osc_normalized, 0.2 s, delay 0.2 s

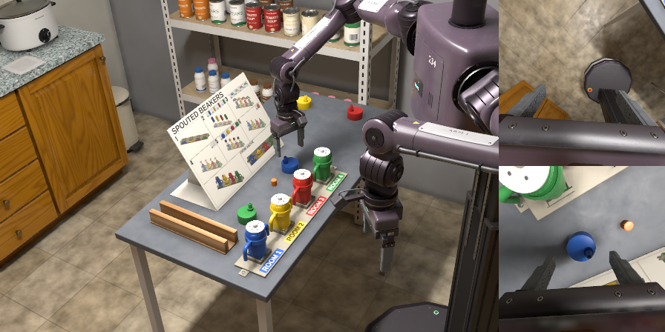R 407 -413 90, 0 0 -100, 89 46 0, 84. L 342 311 299, 0 0 -100, 0 -100 0, 110. Base. Camera 657 1202 1183, -6 -81 -58, -99 12 -8

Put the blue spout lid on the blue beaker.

[-0.004, -0.002, -0.001, 0.000, 0.008, 0.004, -0.53, -0.003, 0.000, 0.001, 0.000, 0.000, 0.000, -1.00, 0.000, 0.000, 0.000]
